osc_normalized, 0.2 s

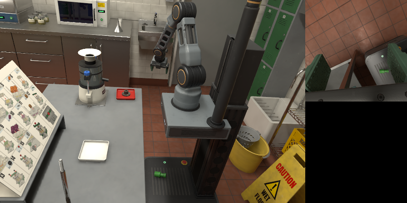R 165 -421 909, -12 -38 -92, -95 30 0, 94. Base. Camera 356 991 1555, -10 -84 -54, -99 6 9

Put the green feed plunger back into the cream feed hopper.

[0.000, -0.001, -0.096, 0.000, 0.000, 0.000, -1.00, 0.000, 0.000, 0.000]
